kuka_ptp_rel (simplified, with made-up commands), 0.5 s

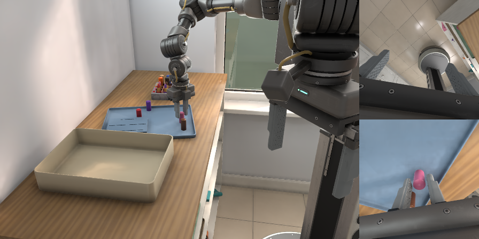R joints 75 73 -109 115 -61 -18 25, 341 -467 906, 0 0 -100, -97 -23 0, 30. L joints 132 35 -134 83 -78 35 128, 562 394 1259, 0 0 -100, 0 -100 0, 110. Torso joints 865. Base. Camera 868 658 1519, -37 -81 -46, -90 43 -3

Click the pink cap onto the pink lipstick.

R: PTP_REL {A1 0.21, A2 0.07, A3 0.07, A4 0.26, A5 -0.37, A6 0.05, A7 0.26}
R: GRIP(0.0)
